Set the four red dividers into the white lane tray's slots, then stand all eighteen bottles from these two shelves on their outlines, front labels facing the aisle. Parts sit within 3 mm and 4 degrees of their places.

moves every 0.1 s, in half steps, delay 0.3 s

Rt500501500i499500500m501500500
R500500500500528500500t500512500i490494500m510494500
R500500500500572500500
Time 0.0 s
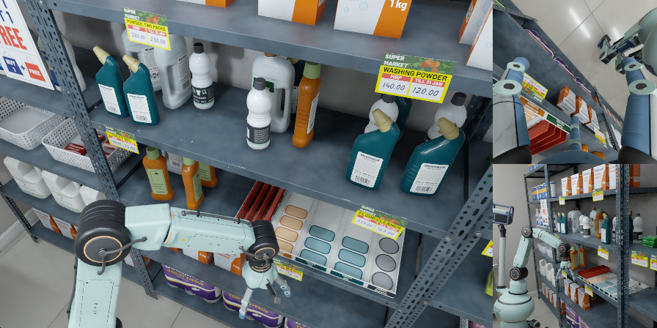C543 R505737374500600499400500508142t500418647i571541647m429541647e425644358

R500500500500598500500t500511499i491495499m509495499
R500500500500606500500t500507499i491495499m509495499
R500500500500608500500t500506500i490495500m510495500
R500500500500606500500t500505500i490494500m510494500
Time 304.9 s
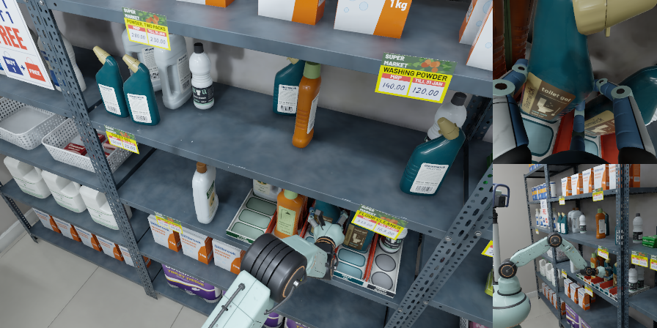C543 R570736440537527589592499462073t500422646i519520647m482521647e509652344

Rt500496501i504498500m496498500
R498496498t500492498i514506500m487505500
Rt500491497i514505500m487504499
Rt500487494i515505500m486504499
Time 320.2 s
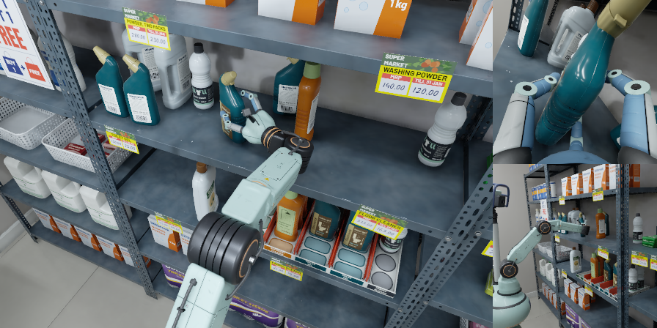C543 R488645465438502578578497562067t500467651i540524647m464527647e486630341

R500500500t500499498i495496501m503495501
Rt500507499i492494502m504494501
Rt500507499m503495500
Rt500505499m501497500
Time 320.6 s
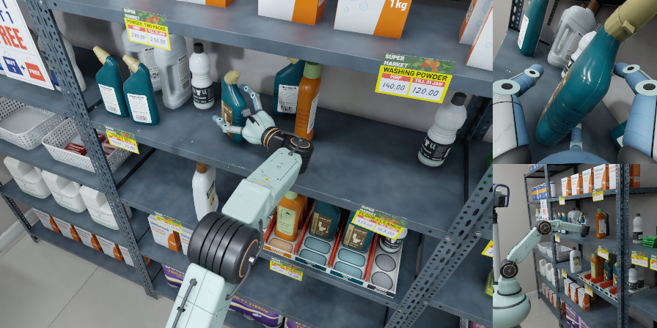C543 R488645465438502578578497562115t500438648i559536645m445536646e486630341

hold
Ri499499500
Rm500498500
R502500498
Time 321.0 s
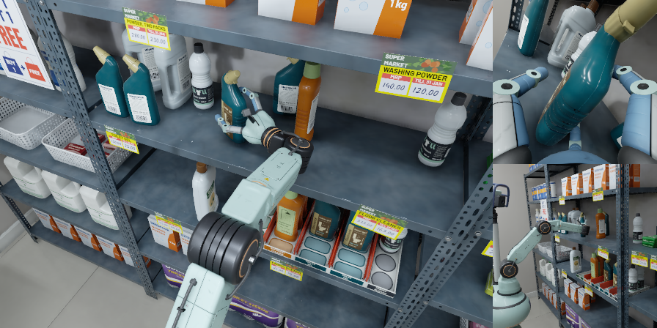C543 R488645465438502578578497562100t500447647i553531647m448531647e486630341

R517500492m501497500
R532500481
R540500466m501500500
R543500452m500501500
R543498434500506500500
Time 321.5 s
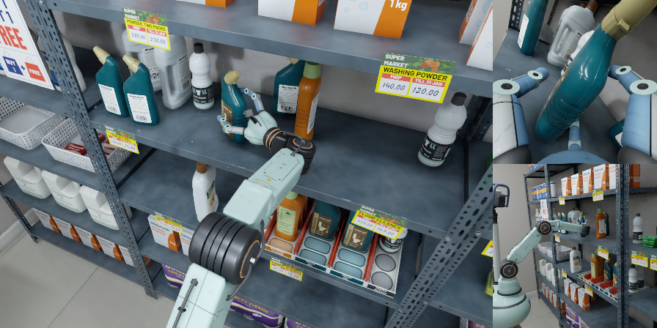C543 R490645464438503578578497562099t500447646i552530647m448529647e487630341

R543496424500514500500m499501500
R533492423500524500500
R520492430500532500500
R509494435500536500500
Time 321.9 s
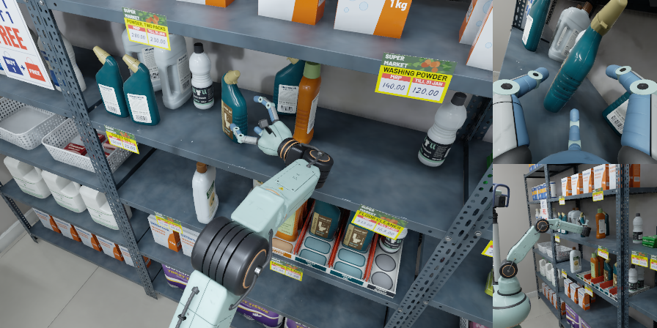C543 R500645452441502581581497559098t500447646i552530647m449529647e489626334

R507494438498538500500
R504492442498538500500
R504492442500536500500
R504494442500536500500
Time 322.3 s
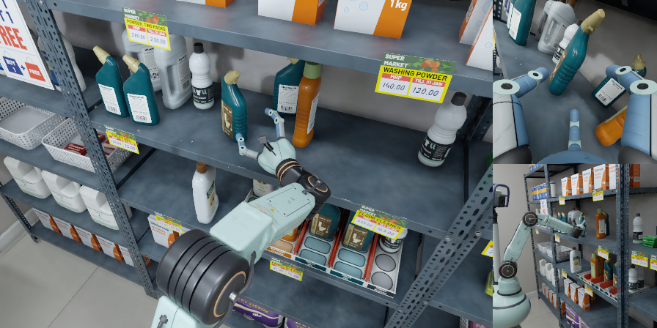C543 R504644437462501593593497538099t500447646i552530647m448529647e481612318

R504494444498538502500
R504492444498538502500
R504492444500536500500
R506492444500536500500
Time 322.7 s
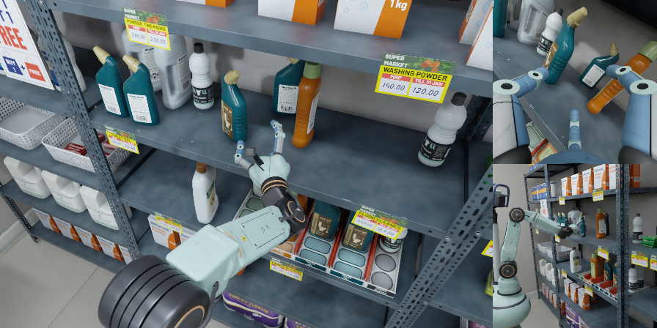C543 R506642426486501599599497514099t500447646i552530647m448529647e468604302

R506492446500536500500
R506492448500536500500
R503494452500534502500
R505494456500532502500
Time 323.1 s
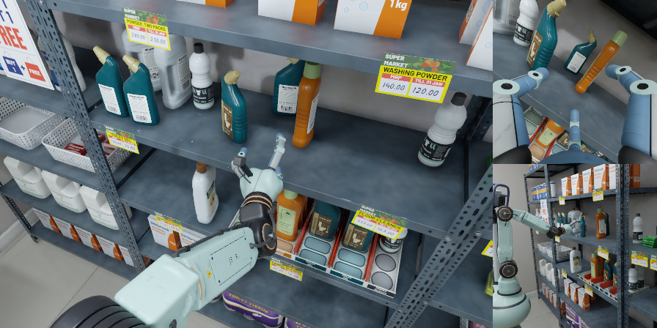C543 R508640412518501598598498482099t500447646i552530647m448529647e457600287

R505494458500530500500
R504496460500528500500
R506496460500528500500
R507494456500530500500
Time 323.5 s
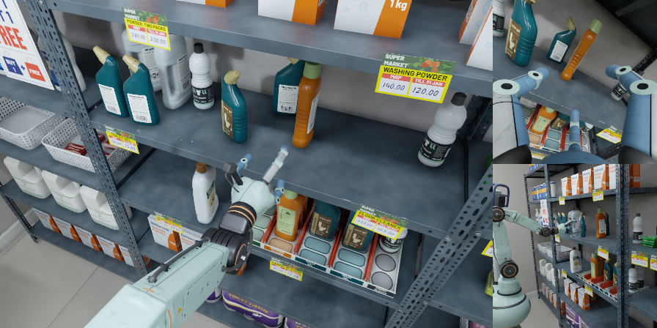C543 R509639401541500591591498459099t500447646i552530647m448529647e452600274

R507494451500534502500
R508494447500536502500
R506494444500538500500
R506496442500540500500
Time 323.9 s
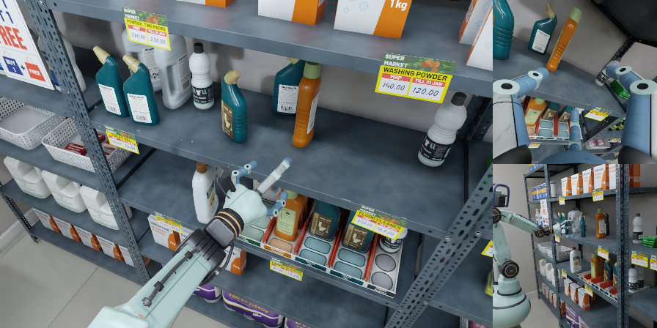C543 R511638393557500582582499443099t500447646i552530647m448529647e451601267

R509498441500540500500
R507500438500538500500
R507502434500540500500
R507502432500540500500
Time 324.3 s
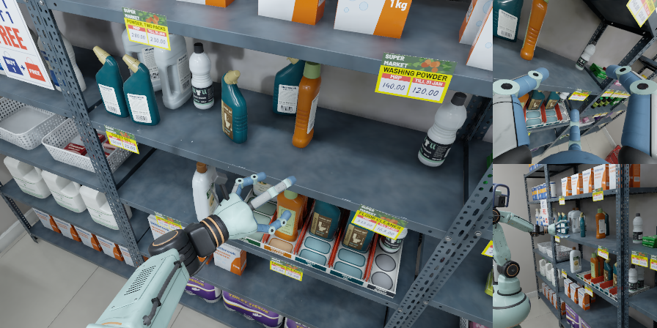C543 R513636378579500561561500421099t500447646i552530647m448529647e455602262

R507502432502540500500
R508502430502540500500
R508504428500540498500
R508508424500538498500
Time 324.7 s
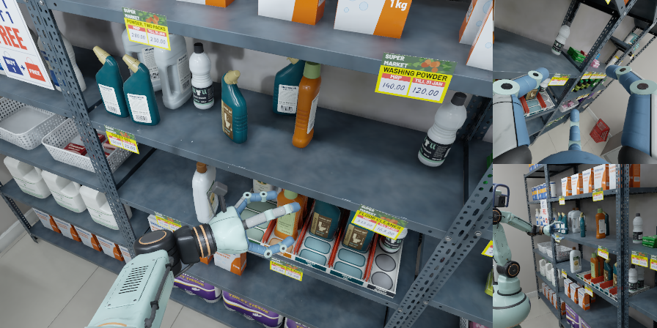C543 R514637363593501536536500407099t500447646i552530647m448529647e458602261

R506510424502536498500
R505510434502530500500
R505510454502520500500
R505506474500512498500
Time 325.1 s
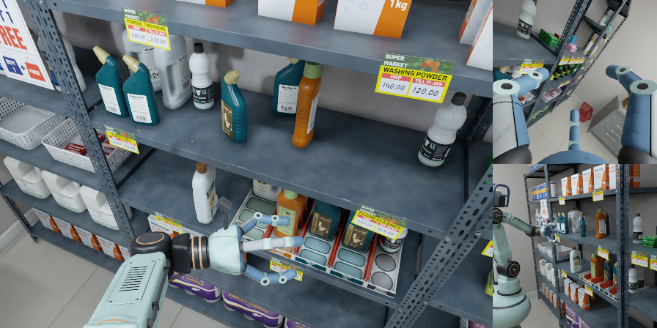C543 R516639346600500509509500400099t500447646i552530647m448529647e459602262

hold
hold
hold
B501499500
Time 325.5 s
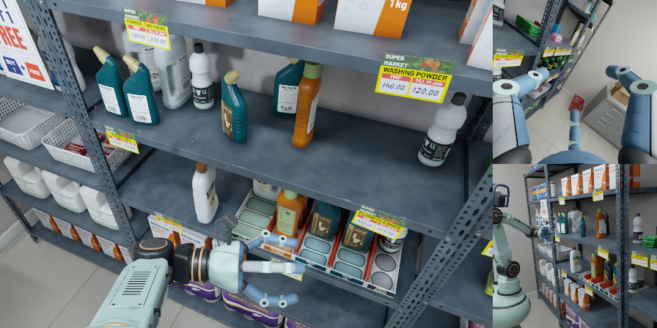C543 R517641337600500496496501400099t500447646i552530647m448529647e459602262

B508496500
B521491500
B534486499
B545481499
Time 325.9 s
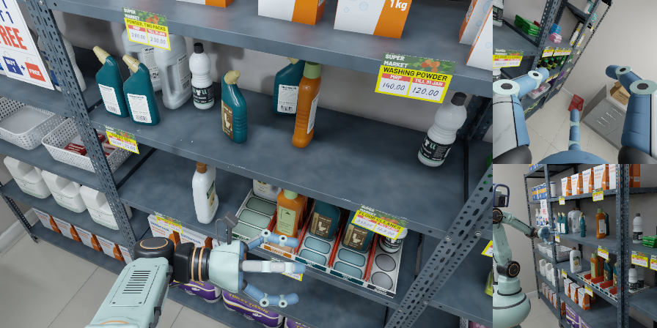C543 R517640337600500496496501400099t500447646i552530647m448529647e459602263

B550479499
B550479499
B544481499
B535485500
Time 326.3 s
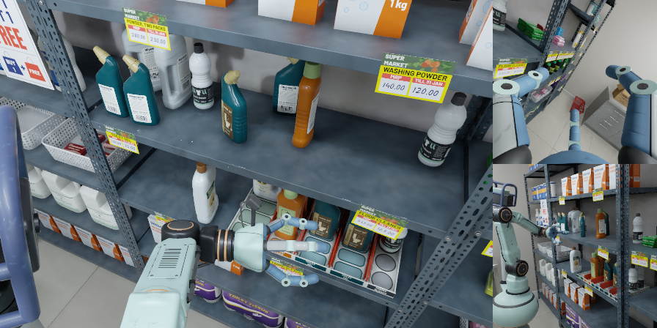C543 R528640347600500496496501400099t500447646i552530647m448529647e470602272

B522491500
hold
hold
hold
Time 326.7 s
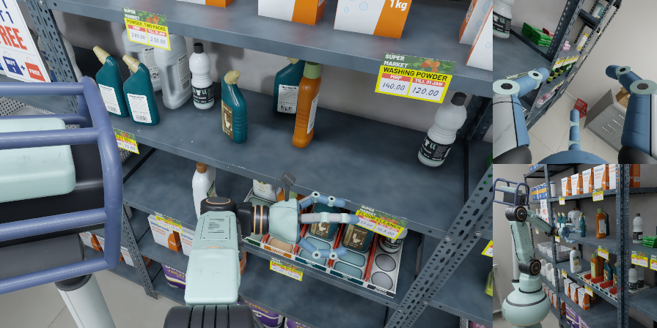C543 R546641363600500496496501400099t500447646i552530647m448529647e485602287

hold
hold
hold
hold
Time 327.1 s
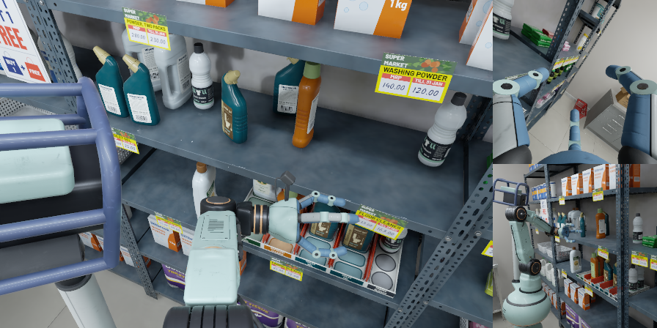C543 R544640362600500496496501400099t500447646i552530647m448529647e487602288

hold
hold
R500500500
R504500504t500489500i503502500m496503500
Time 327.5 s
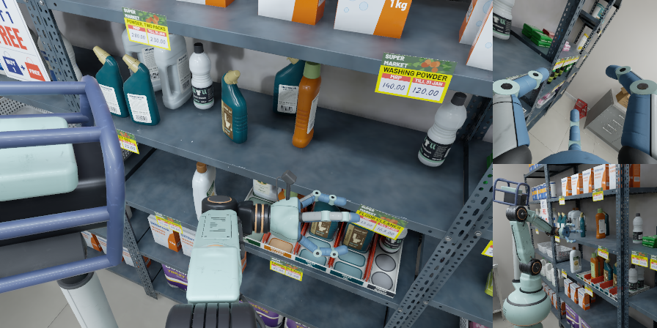C543 R545640363600500496496501400099t500447646i552530647m448529647e487602288

R516500518
R530500536m497502500
R546500553
R559498567
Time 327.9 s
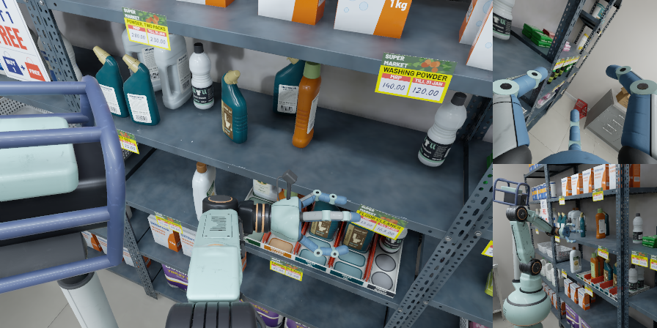C543 R546640364600500496496501400105t500442647i553531647m446531647e487602289

R564498573
R566500576
R568500576
R568500576
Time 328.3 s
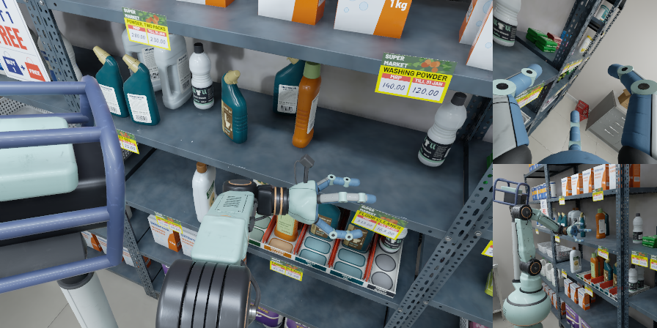C543 R557640376600500495495501400111t500437646i555532647m445532647e484600301

R566498574
R566498576
R568500576
R568500576
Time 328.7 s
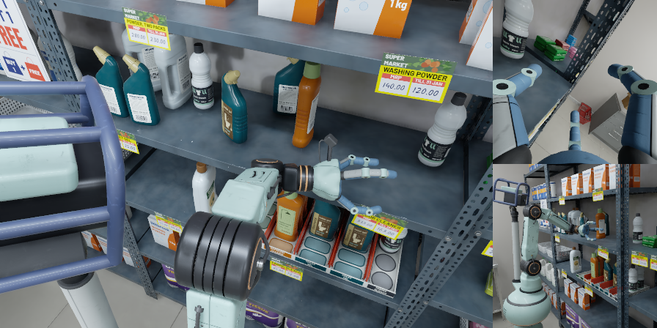C543 R572640392600500495495500400111t500437646i555532647m445532647e487601319

R566498576
R566500574
R565500571
R559498565
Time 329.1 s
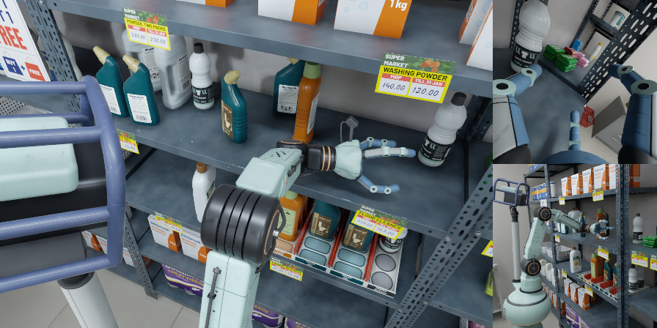C543 R587639409600500495495500400111t500437646i555532647m445532647e494606336

R545500549
R529500531
R512498515
hold
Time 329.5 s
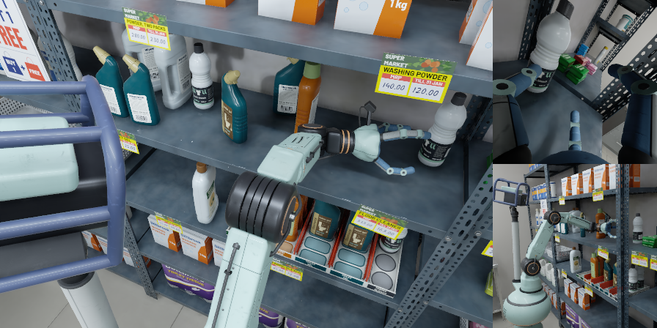C543 R601639423600500495495500400111t500437646i555532647m445532647e502614350

hold
hold
hold
hold
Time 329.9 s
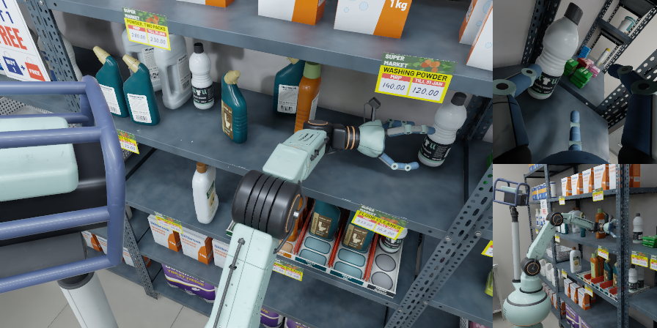C543 R603639426600500495495500400111t500437646i555532647m445532647e505616354

hold
R513498511
R527498525500498500500
R540500537500496500500
R546496537
R547498529500496500500
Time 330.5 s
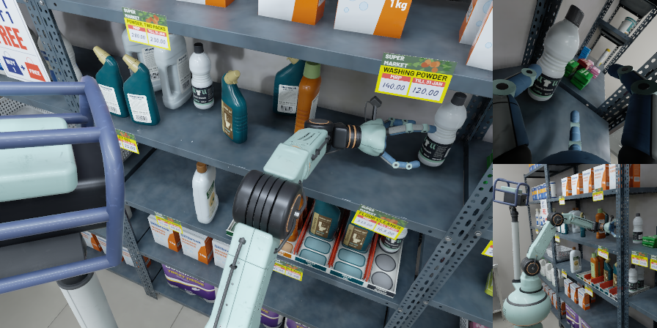C543 R605639428600499495495500400111t500437646i555532647m445532647e505617355

R546498517
R546498507
R544500503
R540500500
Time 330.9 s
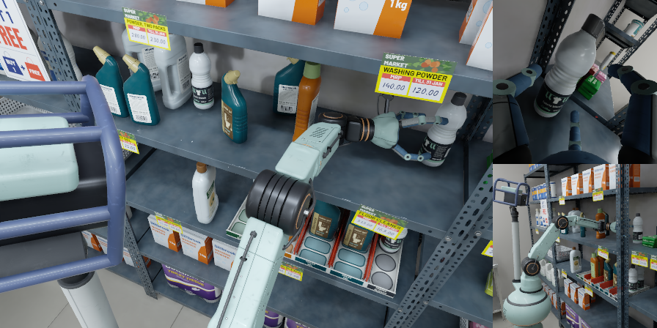C543 R615638435600500498498500400111t500436646i555532647m445532647e511623361

R532500500
R516500500
R504500500
hold
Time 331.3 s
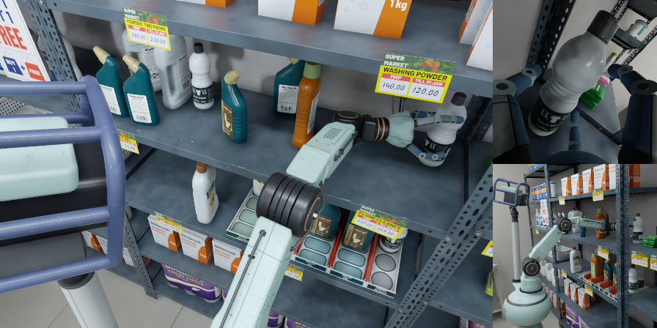C543 R624638435600500498498500400111t500436646i555532647m445532647e516628363

hold
Rt500515500i491494500m508495500
Rt500529500i482489500m519489500
Rt500527500i482490500
Rt500520500
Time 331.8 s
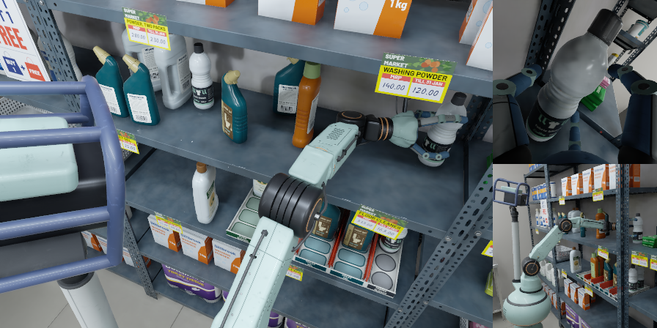C543 R626638435600500498498500400111t500437646i555532647m445532647e517629364

Rt500528495i487491498m516488498
Rt500530492i486489498m518486497
Rt500532491i487488498m516486497
Rt500532489i489487498m513485497
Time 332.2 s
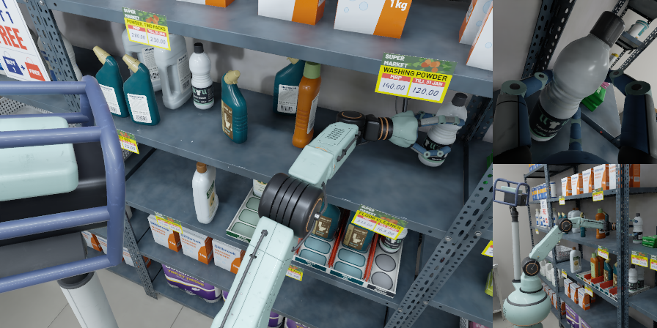C543 R626638435600499498498500400080t500456649i542527647m457527647e517629364

Rt500532489i490486498
Ri491486499m511484498
hold
hold
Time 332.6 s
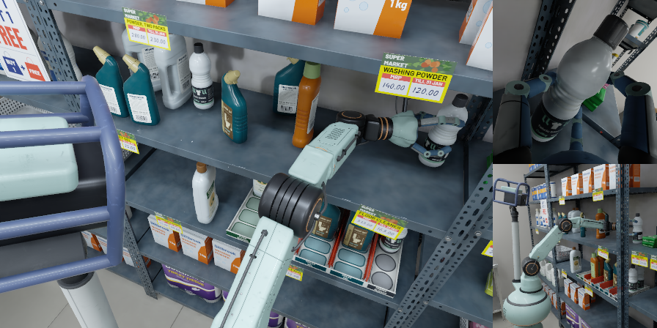C543 R626638435600499498498500400077t500461648i541530647m460529647e517629364

R500498500
R500494500
R500488502498500498500
R498480502
